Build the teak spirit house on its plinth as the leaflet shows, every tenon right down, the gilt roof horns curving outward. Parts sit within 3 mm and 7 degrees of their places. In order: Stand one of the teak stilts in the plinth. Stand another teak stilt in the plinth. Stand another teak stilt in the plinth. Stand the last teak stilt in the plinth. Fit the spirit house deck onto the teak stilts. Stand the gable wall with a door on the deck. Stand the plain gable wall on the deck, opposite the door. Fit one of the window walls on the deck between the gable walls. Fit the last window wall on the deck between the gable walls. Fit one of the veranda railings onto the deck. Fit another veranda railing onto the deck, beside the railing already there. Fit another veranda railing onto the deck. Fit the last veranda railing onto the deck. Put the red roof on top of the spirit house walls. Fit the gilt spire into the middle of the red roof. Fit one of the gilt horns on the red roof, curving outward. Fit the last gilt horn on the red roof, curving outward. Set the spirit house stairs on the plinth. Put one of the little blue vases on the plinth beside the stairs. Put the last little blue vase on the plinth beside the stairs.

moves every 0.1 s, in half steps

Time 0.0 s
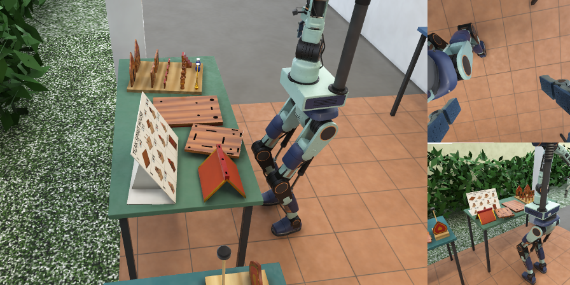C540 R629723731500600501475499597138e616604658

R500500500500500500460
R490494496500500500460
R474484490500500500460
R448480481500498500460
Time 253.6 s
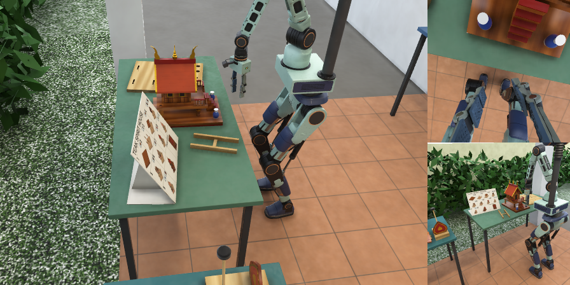C540 R539762665500600501439500579052e577613662

done
